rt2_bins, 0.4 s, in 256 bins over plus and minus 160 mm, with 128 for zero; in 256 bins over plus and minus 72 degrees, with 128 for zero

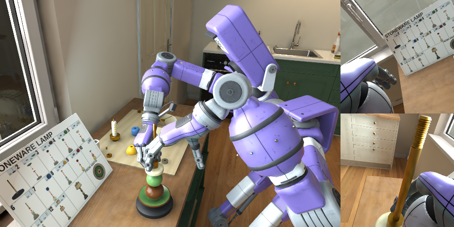R 480 2 198, -22 32 -92, 83 56 0, 29, tips 15 25 124, 24 68 125, 6 68 125, -10 40 64. L 493 230 362, 0 0 -100, -91 42 0, 96, tips 15 12 123, 21 -106 124, 4 -106 125, -13 -107 122. Base. Camera 675 669 722, -31 -84 -44, -94 34 3

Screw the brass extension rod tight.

0 129 128 128 127 128 186 179 128 128 128 128 128 128 128 128 128 128 128 129 128 128 128 128 128 128 0 128 128 128 128 128 128 128 128 128 128 128 128 128 128 128
